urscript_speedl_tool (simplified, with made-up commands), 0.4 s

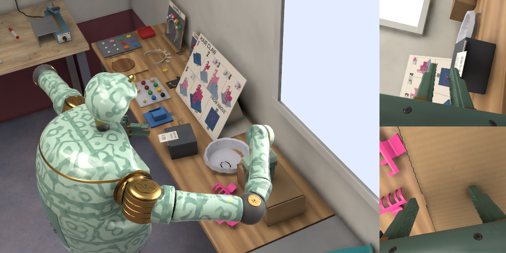R 141 1372 1326, 0 100 1, 93 0 37, 80. L -277 1363 1629, 99 0 -15, 0 100 1, 21. Base. Camera 1479, -5 64 77, 100 8 0

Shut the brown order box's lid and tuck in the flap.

right: speedl(in_tool([-0.002, 0.000, -0.021, 0.00, 0.00, 0.00]), a=5)
right: rq_move(70)
left: speedl(in_tool([0.000, 0.000, 0.000, 0.00, 0.00, 0.00]), a=5)
left: rq_move(205)
set_base([0.000, 0.000, 0.000])
